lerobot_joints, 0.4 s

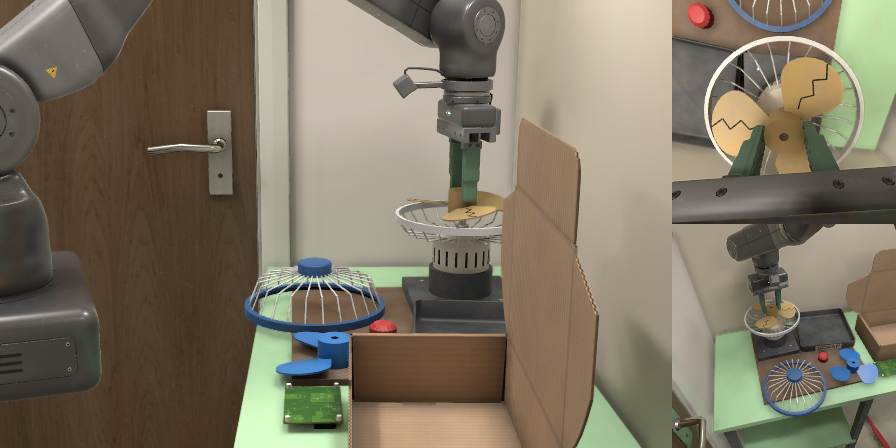R joints -15 55 60 0 65 -157, 686 100 174, 0 0 -100, 14 99 0, 38. Torso joints 466. Camera 104 -1015 416, 33 92 -23, 94 -33 0
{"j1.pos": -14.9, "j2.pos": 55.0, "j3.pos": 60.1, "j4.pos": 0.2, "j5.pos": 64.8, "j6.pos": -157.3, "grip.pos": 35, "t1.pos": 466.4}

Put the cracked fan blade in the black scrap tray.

{"j1.pos": -14.9, "j2.pos": 52.8, "j3.pos": 58.7, "j4.pos": 0.2, "j5.pos": 68.4, "j6.pos": -157.3, "grip.pos": 26, "t1.pos": 466.3}
